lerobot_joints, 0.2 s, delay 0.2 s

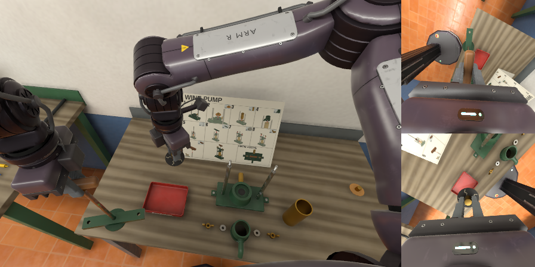R joints 114 11 -110 98 -71 21 63, 446 9 329, 0 -1 -100, -91 -41 1, 17. L joints 148 50 -126 136 -74 32 78, 347 206 410, 0 0 -100, 100 -2 0, 19. Torso joints 794. Base. Head -10 50. Camera 136 -5 781, 63 -12 -77, -18 -98 1
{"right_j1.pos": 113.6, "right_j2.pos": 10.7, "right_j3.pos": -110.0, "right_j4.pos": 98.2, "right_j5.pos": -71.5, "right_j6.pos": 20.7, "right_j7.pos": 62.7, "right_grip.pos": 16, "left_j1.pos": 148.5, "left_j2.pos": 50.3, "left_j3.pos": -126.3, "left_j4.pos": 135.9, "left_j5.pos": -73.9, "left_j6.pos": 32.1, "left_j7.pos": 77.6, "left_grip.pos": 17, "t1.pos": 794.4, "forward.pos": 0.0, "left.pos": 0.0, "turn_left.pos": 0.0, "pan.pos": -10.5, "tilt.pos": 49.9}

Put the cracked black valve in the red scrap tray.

{"right_j1.pos": 113.7, "right_j2.pos": 11.8, "right_j3.pos": -110.1, "right_j4.pos": 99.0, "right_j5.pos": -71.2, "right_j6.pos": 20.4, "right_j7.pos": 62.5, "right_grip.pos": 14, "left_j1.pos": 148.4, "left_j2.pos": 49.4, "left_j3.pos": -125.6, "left_j4.pos": 135.5, "left_j5.pos": -73.5, "left_j6.pos": 32.8, "left_j7.pos": 78.4, "left_grip.pos": 0, "t1.pos": 794.8, "forward.pos": 3.9, "left.pos": 16.7, "turn_left.pos": 2.8, "pan.pos": -10.4, "tilt.pos": 50.0}
